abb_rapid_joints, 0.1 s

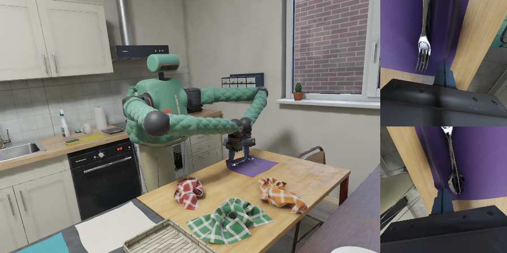R joints 89 19 -104 111 -84 77 0, 574 103 176, -21 0 -98, 98 0 -21, 2. L joints 87 63 -107 131 75 -76 -20, 555 270 143, 0 0 -100, -100 0 0, 2. Torso joints 692. Base. Camera 1498 -898 707, -77 60 -23, 63 78 -8
T_ROB_R: MoveAbsJ [89.4,19.2,-103.6,111.1,-83.9,77.2,0.2], vmax, fine, tool0;
T_ROB_R: g_MoveTo 1.8;
T_ROB_L: MoveAbsJ [86.8,63.0,-107.1,130.9,75.0,-76.0,-19.7], vmax, fine, tool0;
T_ROB_L: g_MoveTo 1.8;
Set_torso [692.2];
Set_base [0.0,0.0,0.0];

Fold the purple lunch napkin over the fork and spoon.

T_ROB_R: MoveAbsJ [89.4,19.2,-103.5,111.1,-83.8,77.2,0.1], vmax, fine, tool0;
T_ROB_R: g_MoveTo 0.1;
T_ROB_L: MoveAbsJ [86.6,62.9,-107.2,130.8,74.7,-75.8,-19.7], vmax, fine, tool0;
T_ROB_L: g_MoveTo 1.0;
